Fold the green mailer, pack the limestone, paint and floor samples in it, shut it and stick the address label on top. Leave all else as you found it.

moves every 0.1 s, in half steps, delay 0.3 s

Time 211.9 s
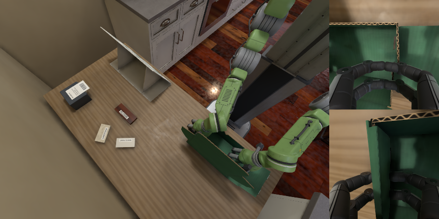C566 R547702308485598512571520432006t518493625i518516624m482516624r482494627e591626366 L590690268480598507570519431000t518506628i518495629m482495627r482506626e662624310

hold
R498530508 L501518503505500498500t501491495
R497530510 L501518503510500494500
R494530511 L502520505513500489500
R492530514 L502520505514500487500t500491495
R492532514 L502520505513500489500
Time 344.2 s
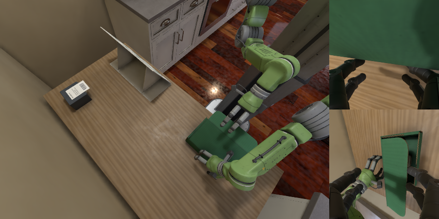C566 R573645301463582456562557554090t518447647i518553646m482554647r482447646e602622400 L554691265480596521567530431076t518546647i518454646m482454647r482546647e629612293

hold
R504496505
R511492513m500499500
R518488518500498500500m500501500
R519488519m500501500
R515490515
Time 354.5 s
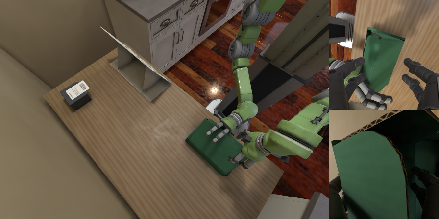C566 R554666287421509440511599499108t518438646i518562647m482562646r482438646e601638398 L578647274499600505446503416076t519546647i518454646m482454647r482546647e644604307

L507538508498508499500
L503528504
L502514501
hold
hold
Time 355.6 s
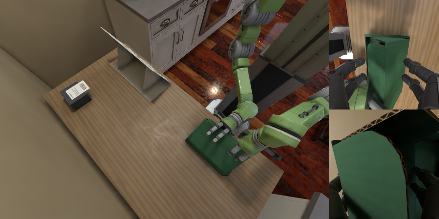C566 R554666287421509440511599499108t518438646i518562647m482562646r482438646e601638398 L582656278500600500430500429075t519545646i518455646m482454646r482546647e649612311

L500512500t500503502i500502497m500502496r500497495
L500512500497500501500t500504498i500500494m500500494r500500494
R502500501 L500512500t500501494i500497496m500497495r500504495
R506500505501500498500 L501514503t500498496i500498499r500502498
R512500511505500496500 L502512501499500502500
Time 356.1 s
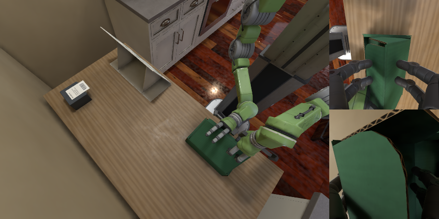C566 R554666287421509440511599499108t518438646i518562647m482562646r482438646e601638398 L581660278499600500430499429041t519530636i518472634m482472635r482527635e650614311

R518496518506498492500 L502512501t500499500
R518496525512496486500 L500512500499500502500m500501500
R516492529516494479500 Li500501500
R515488528520492474500 L502504501t499501500r500499500
R513486532521492473500 Lt500499499i500505498m500505499r500495498
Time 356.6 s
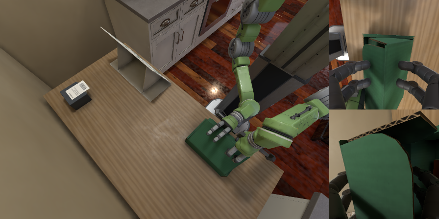C566 R556666289421514440515599503108t518438646i518562647m482562646r482438646e601638401 L581664278498600498430498429047t519531631i518468631m482468630r482531631e650616312

R511484535523490474500 Lt500497499i500507498m500506499r500494498
R508482540523490474500 Lm500506499
R504480548523490474500 Li500504499m500505499
R498476560522488475500e528472542 Li500502500r500498500
R490472571522490475500e541480538 Lt500500499i500501500m500502499r500500501
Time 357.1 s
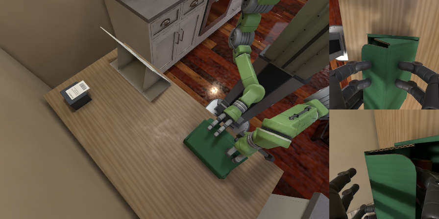C566 R560664297433542439536591523108t518438646i518562647m482562646r482438646e601632412 L581665278498600498430497429044t519531631i518471630m482469630r482528629e651617312

R471472573521492477500e557496516 L504502502496500503500t500501500i500499501m500501500r500501501e500500500
R454474571520494479500 L506506505495500506500
R441474569519496481500 L511516510489500512500t500502500i500496501m500498501r500505501
R438476562517498484500 L515524515481500519500t500501500i500496501m500497501
R452484545513500489500 L518530516476500524500
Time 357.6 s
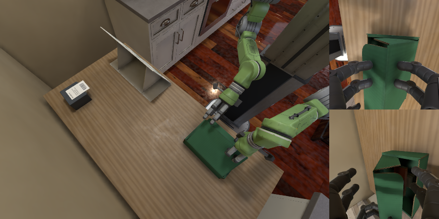C566 R558658314451568445552573544108t518438646i518562647m482562646r482438646e611626422 L581665278497600497430496429041t519529630i518472630m482471630r482527630e651617312

R472490528508500493500 L518532516475500525500i500499500m500499501r500501500
R486496513 L515530515476500524500
L511526513479500518500
R500500500 L505514507487500511500
Lm500501501
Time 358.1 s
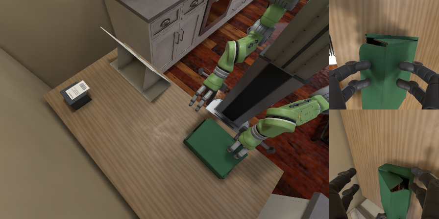C566 R545653329462580453560559554108t518438646i518562647m482562646r482438646e621624410 L585671281480596481433472432046t519531630i518468631m482468630r482531630e667625320

L500502500
hold
Lm500502500
hold
R500500500
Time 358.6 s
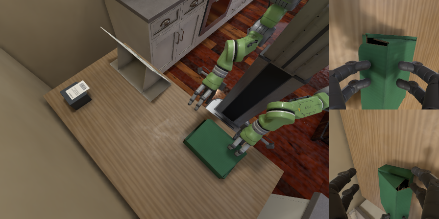C566 R544653329462580454560559554108t518438646i518562647m482562646r482438646e621624410 L586674282471592472435460435046t519531630i518469631m482468631r482531630e676628323

hold
Lm500503500
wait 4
R498500490501510494500t500506500i500494500m500493500r500506500
R500502479501520485500t500511500i500489500m500488500r500512500
R501504473501524480500t500511500i500488500m500487500r500513500 Lm500503499
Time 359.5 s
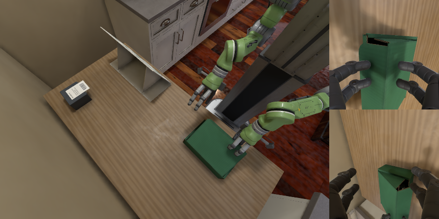C566 R544653329462580454560559554108t518438646i518562647m482562646r482438646e620624410 L586674282471592472435460435046t519531630i518469631m482469631r482531630e676628323

R499504472502528479500t500508500i500490500m500494500r500506500
R498504470502530479500t500505500i500495500m500494500r500506500
R500504470500530478500t500504500i500497500
R500504470500528478500t500501501i500488500m500486500r500513500 Lm500501500
R500504470500528478500t500497500i500499500m500499500r500501500
